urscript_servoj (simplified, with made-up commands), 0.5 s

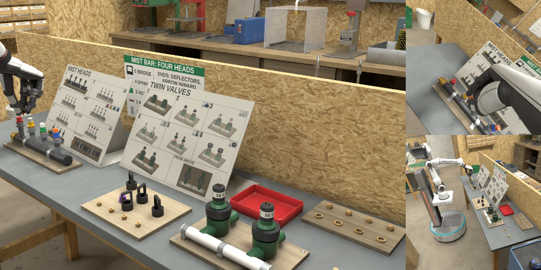R joints -18 -17 121 1 47 -28, 487 204 174, -2 5 -100, 88 48 1, 4, tips 21 53 177, 34 79 179, 9 78 178, -14 59 84, -31 58 76. Torso joints 352. Base. Camera 95 -1225 581, 59 73 -35, 77 -63 0
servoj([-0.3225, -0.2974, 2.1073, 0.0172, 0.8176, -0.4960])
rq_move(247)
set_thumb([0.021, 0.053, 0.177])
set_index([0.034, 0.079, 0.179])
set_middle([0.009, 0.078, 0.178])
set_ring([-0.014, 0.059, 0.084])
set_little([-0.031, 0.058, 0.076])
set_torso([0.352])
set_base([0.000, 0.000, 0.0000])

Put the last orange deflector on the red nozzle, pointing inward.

servoj([-0.4994, -0.1555, 2.0278, 0.0142, 0.7064, -0.3682])
rq_move(254)
set_thumb([0.022, 0.058, 0.175])
set_index([0.033, 0.075, 0.178])
set_middle([0.009, 0.076, 0.177])
set_ring([-0.015, 0.059, 0.084])
set_little([-0.030, 0.058, 0.076])
